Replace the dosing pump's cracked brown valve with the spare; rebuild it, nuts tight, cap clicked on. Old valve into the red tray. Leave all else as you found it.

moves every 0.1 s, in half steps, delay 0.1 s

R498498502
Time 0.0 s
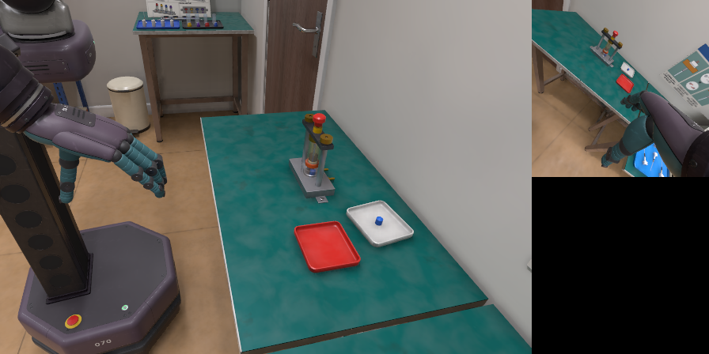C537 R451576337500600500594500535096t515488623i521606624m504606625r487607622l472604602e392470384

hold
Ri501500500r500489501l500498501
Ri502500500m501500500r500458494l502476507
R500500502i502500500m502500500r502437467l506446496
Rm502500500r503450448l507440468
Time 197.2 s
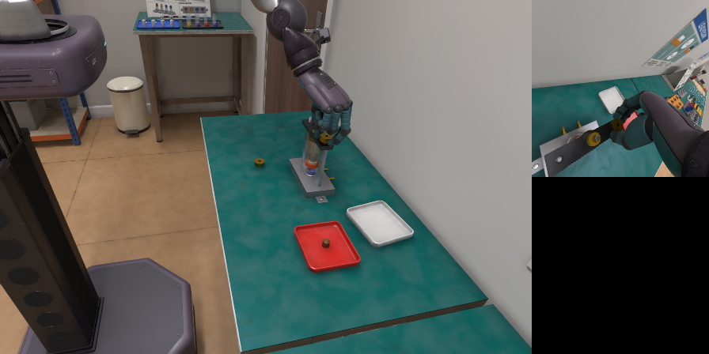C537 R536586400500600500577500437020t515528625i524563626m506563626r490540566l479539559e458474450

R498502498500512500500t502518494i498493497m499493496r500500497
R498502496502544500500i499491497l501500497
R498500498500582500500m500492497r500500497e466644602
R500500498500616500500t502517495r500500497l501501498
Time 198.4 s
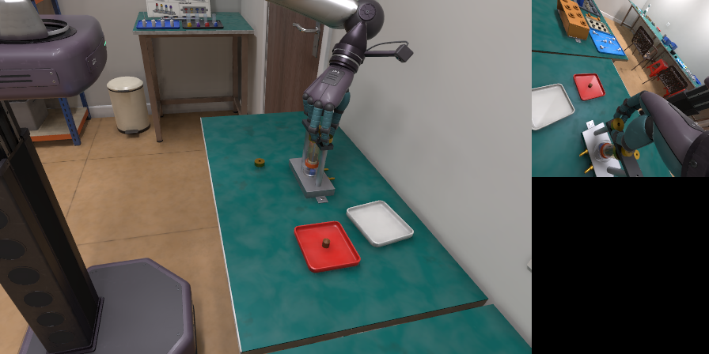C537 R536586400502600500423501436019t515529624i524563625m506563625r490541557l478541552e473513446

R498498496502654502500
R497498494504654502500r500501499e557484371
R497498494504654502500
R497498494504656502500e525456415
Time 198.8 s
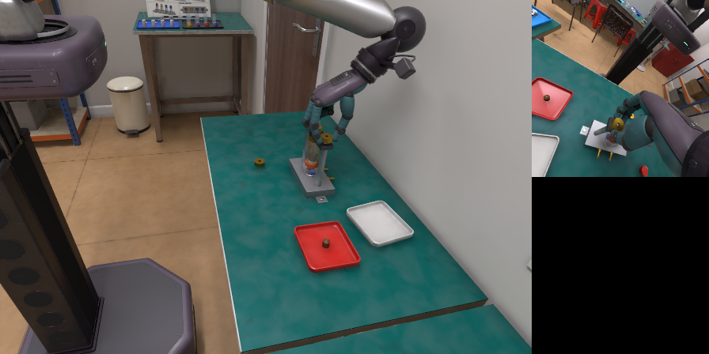C537 R536586400501600499401501513019t515529624i524563625m506562625r490542556l478541551e483511427

R498498496504656502500
R498498496504656500500
R498498496502656500500
R498498496502656500500
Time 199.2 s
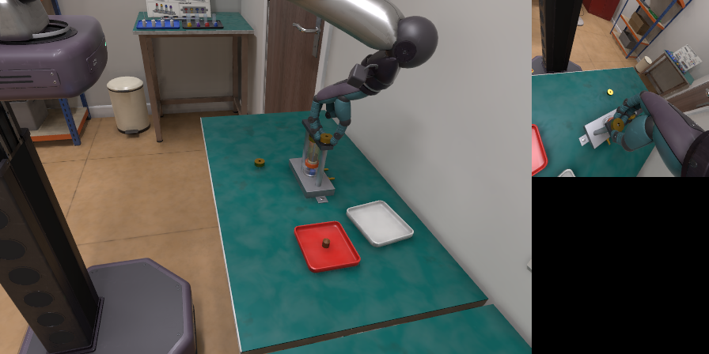C537 R536586400501600499434501575019t514529624i524563625m506562625r490542556l478541551e485505421

R498498496502656500500
R496498496502656500500
R496498496502656500500
R496498496502656500500e451434567
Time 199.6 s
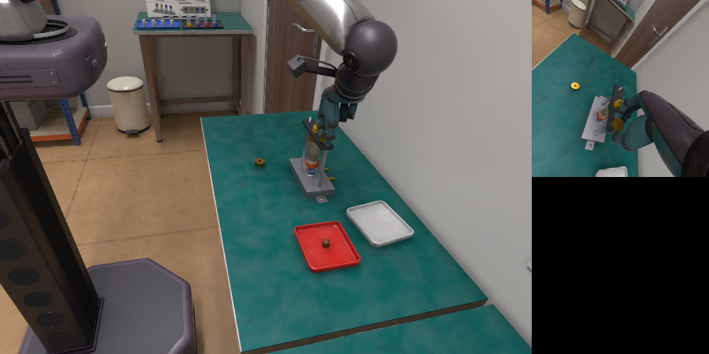C537 R536586400500600500521500598019t515529624i524563625m506562625r490542556l478541551e480491426

R496498496500656500500
R496498496500654500500
R496498496500654498500
R496498496500656498500e421460593
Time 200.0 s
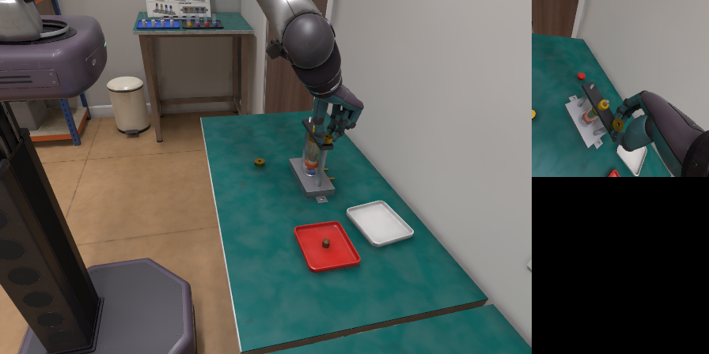C537 R536586400499600500586500551019t515529624i524563625m506562625r490542556l478541551e471482438

R494498499500654498500t502516496m500494498r499501500
R496496498500622498500t501507498i499497499m500497499r500501500e439466555
R496496498500578498500t500499500i500501500m500501500r500499500
Rt500497500i500503500m500502500r500499500
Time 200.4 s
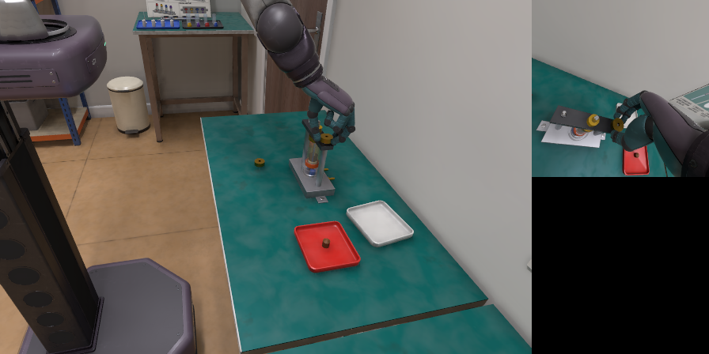C537 R536586400500600501599500484021t515528624i524564625m506563625r490542556l478541551e461477447

Rt501496500i500504500m500504500
Rt501495500i500506500m500506500r500499502l500499501
Rt500497500i500504500r500499506l501498505
Rl500499504
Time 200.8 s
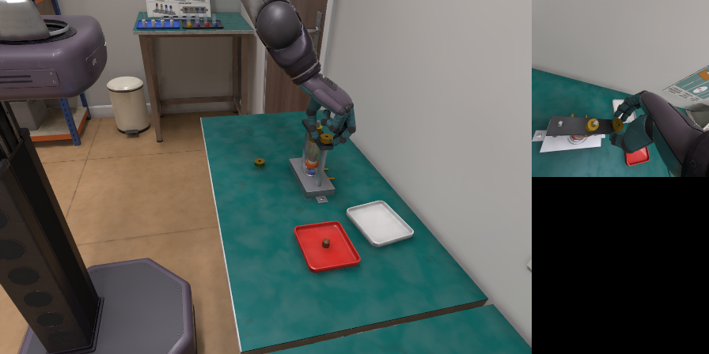C537 R536586400500600500597500478032t515523624i524570625m506569625r490541559l478540553e460476448

Rl501498504
R498492498r500500502l500499504
R498482496500498500500r500500502l501500504
R498480496500466500500r500500502
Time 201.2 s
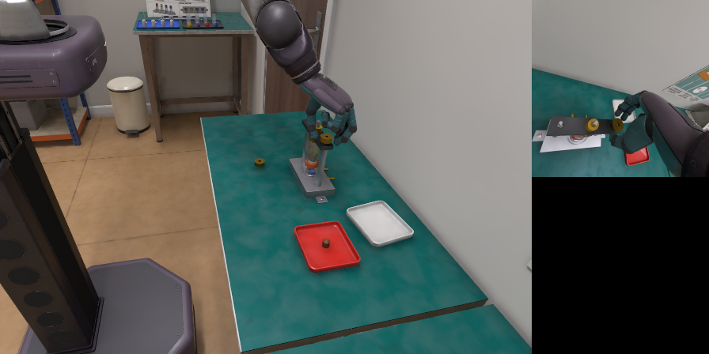C537 R536585400500600500598500478032t515523624i524570625m506570625r490541563l479539558e460475447

R498484496500422500500r500500502
R500492498500382500500r500500502e554530454
R500496496500358500500e571538430
R500498496500348498500
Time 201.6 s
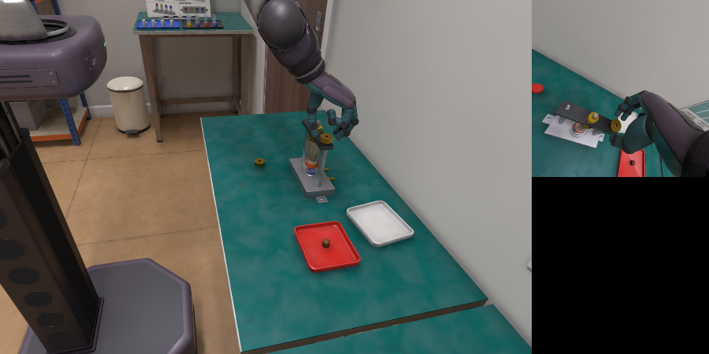C537 R536583400499600499596501528032t515523624i524570625m506570625r490541566l479539559e466477442

R496498496502346500500
R496498496502346500500
R496498496502344502500e562564419
R493500495502344502500
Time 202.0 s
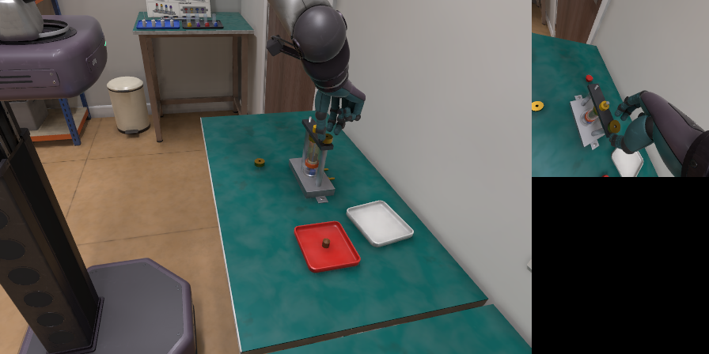C537 R536583400501600499545501590032t515523624i524570625m506570625r490541566l479539559e477484429

R493500495502344502500
R495500494502344502500
R496500496500346502500
R496500496500346502500
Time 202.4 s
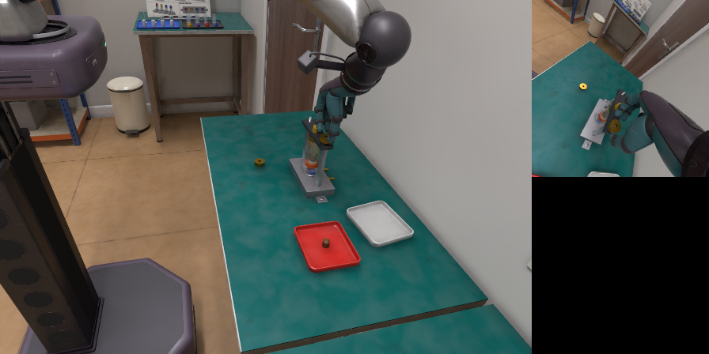C537 R536583400501600500463501593032t515523624i524570625m506570625r490541566l479539559e483496421

R496498498500346502500
R498498498500346502500
R498498500498346502500
R498500500498346502500
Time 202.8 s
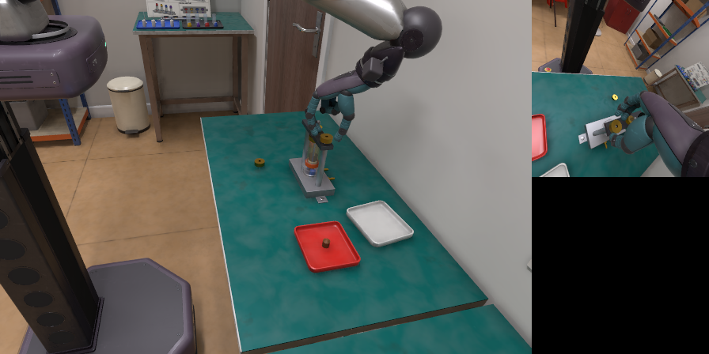C537 R536583399501600500406501535032t515523624i524570625m506570625r490541566l479539559e484505422

R498498502498346502500
R498498502498346502500
R500496502498346500500
R498496500498346500500
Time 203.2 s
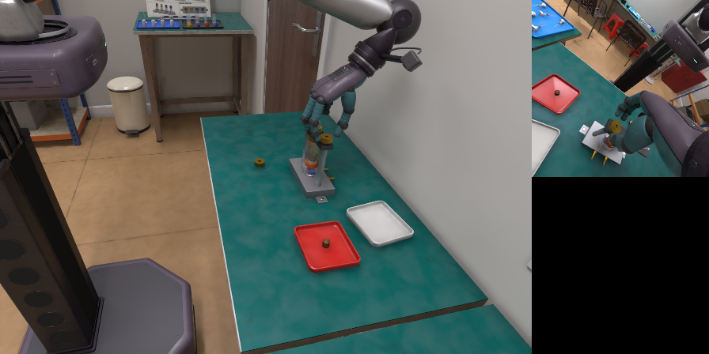C537 R536584400501600501407501464032t515523624i524570625m506570625r490541566l479539559e480507433

R498496498498344500500e400486637
R498496498496344500500e393486628
R498496498496344498500
R498494498496344498500
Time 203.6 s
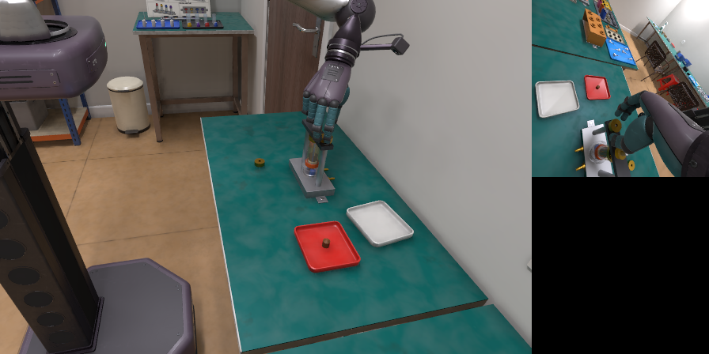C537 R536584400500600502474502403032t515523624i524570625m506570625r490541566l479539559e462503458

R498492496498346496500
R495496494498348496500
R493498495498354496500
R494496497496380496500
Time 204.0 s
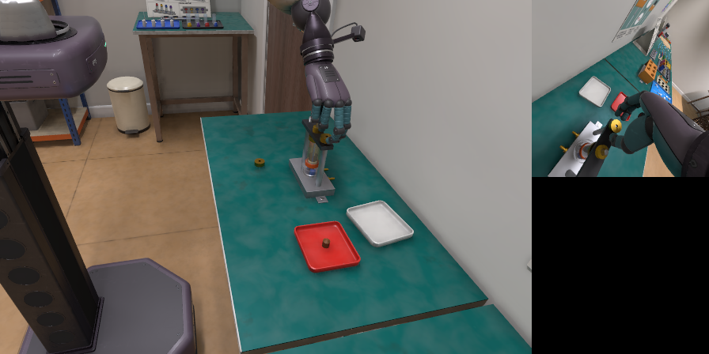C537 R536584400498600502554502416032t515523624i524570625m506570625r490541566l479539559e455485459

R496494498497422494500
hold
hold
R498496500500496498500
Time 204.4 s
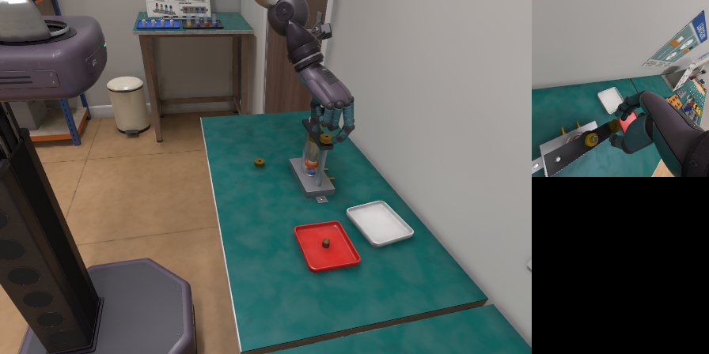C537 R536583400500600500579500438032t515523624i524570625m506570625r490541566l479539559e457471447

hold
R498498498
R498504498t500505500i500495500m500495500
R498516498
R498522498t500505500i500495500m500495500
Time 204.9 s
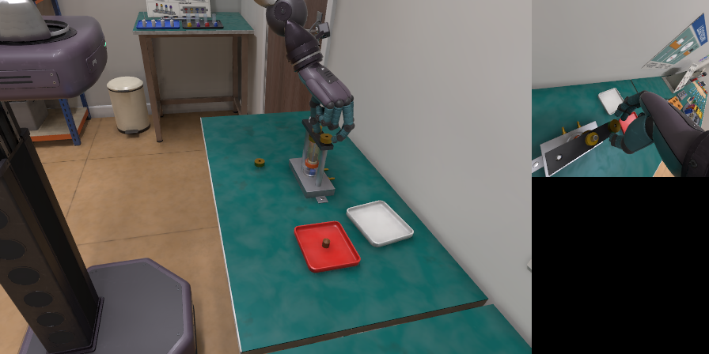C537 R536583400500600500579500439030t515524624i524569625m506569625r490541566l479539559e457470447

R498516498500502500500t500504500i500495500m500495500
R498508496500504500500t500504500i500494500m500495500
R498502496500506500500t500501500i500499500m500499500
R498502498500508500500t501508498i499497499m500497498r500500499l500500499
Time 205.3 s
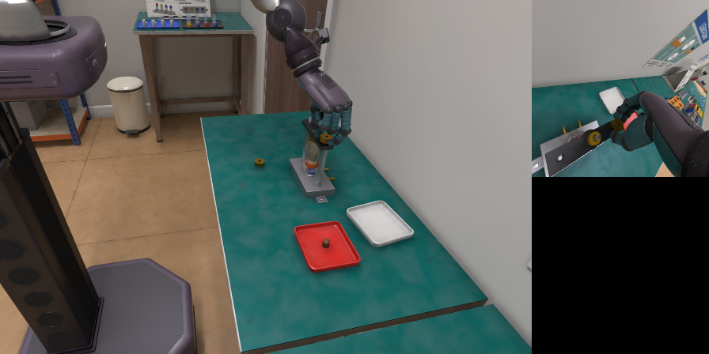C537 R536586400500600500578500438021t515528625i524564626m506564626r490541566l479539559e458472447

Rt501514496i498494498m500495497r500500497l500500497
R498502496500530500500t502518494i498492497m500493496
R498502496502568502500r500500497l501500497
R500500498502608500500t502517495i499490497m500492497r500500497l501501498e473664605
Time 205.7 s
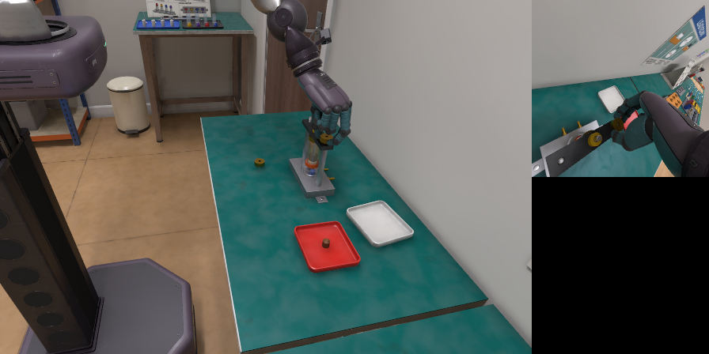C537 R536586400500600500572500431019t515529624i524564625m506563624r490541563l479539557e456480455

R500498500500634500500m500493498l501501498
R498498500498648500500r500500497l500500498
R498500498498652500500
R498500498498654500500t503518495i498492498r500501497l500500498
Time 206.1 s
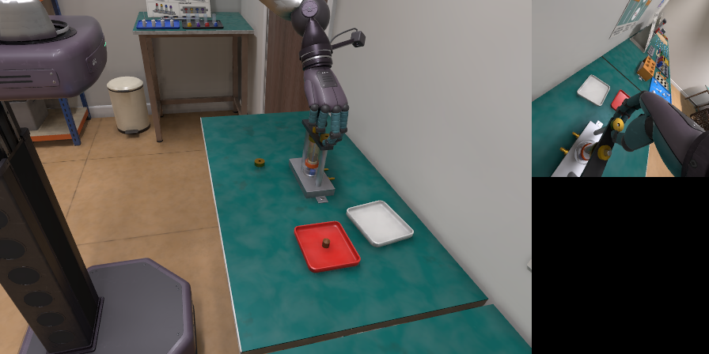C537 R536586400500600502522502402019t514529624i524563625m506563625r490541560l479540554e455499463

R498500498498654502500
R498500498498656502500
R496500496500654502500m500492497r499501498l500501499
R496500496502654502500
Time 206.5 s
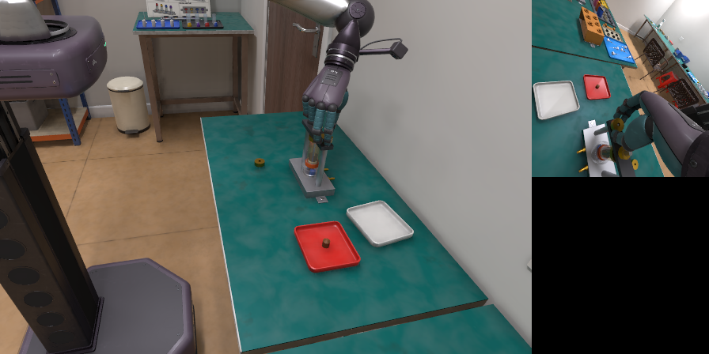C537 R536586400501600500443501418019t514530624i524563626m506563625r490541557l479540552e468510452

R496500496502654502500
R498500496504654502500
R498500496504654502500
R498498496504654502500
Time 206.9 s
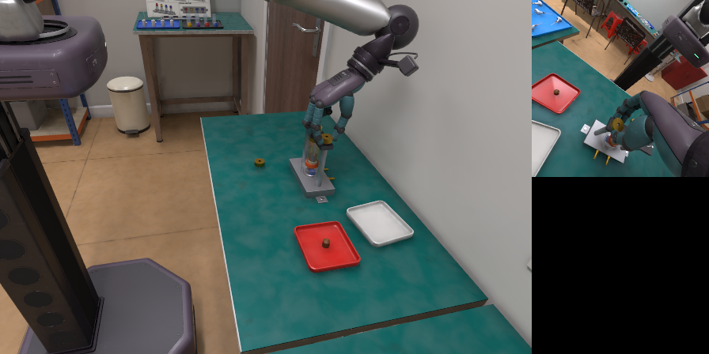C537 R536586400502600499401501486019t514529624i524563626m506563625r490542556l478541552e481512432

R498500496504656502500
R498500496504656502500t504518495r500501499l500501499
R498498496504656500500
R498498496502656500500
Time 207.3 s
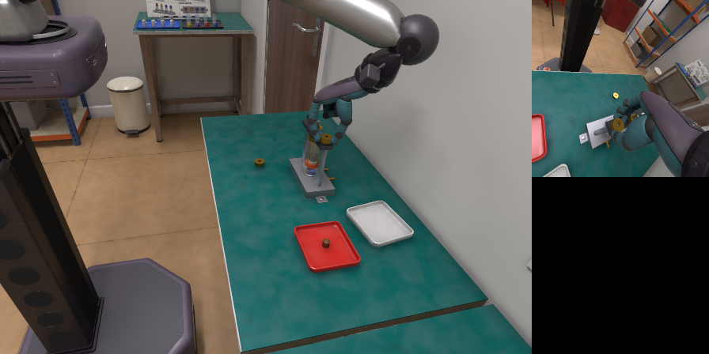C537 R536586400501600499423501563019t514529624i524563625m506563625r490542556l478541551e484507422

R498500496502656500500
R498500496502656500500
R496500496502656500500
R496498496502656500500
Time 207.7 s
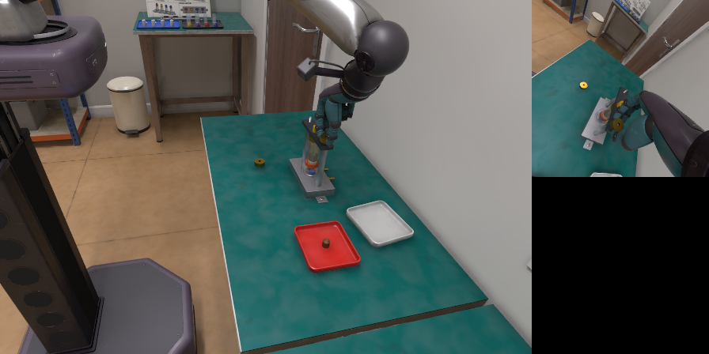C537 R536586400500600500505500600019t515529624i524563626m506563625r490543555l478542551e480493426

R496498498500656500500e446442578
R496498498500656500500
R496498498500656500500
R496500496500656498500e421460593
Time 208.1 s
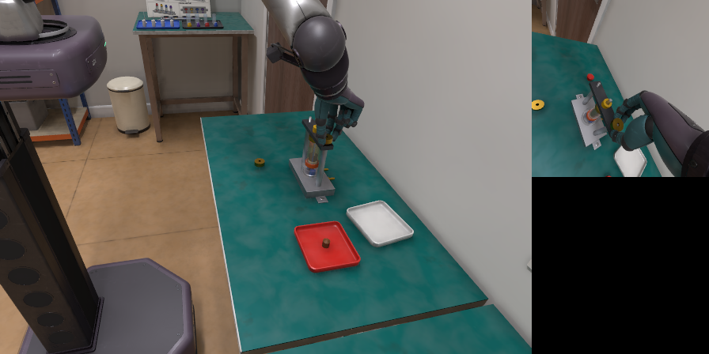C537 R536586400499600500577501564019t515529624i524563626m506562625r490543555l478542551e472484438

R496500496500654498500
R496498498500634498500t502510498i499495499m500496499e432464561
R496498498500590498500t500501500i500499500m500499500
R496498498498548498500t500498500i500502500m500502500
